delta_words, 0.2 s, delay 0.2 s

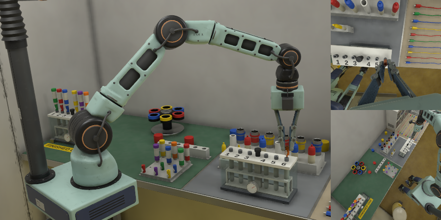R 339 587 1313, 1 100 -1, 98 -1 -21, 11. Base. Camera 1640, -2 32 95, 100 7 0

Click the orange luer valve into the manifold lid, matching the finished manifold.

R down 19 tipaway 0 close 11 B500500500
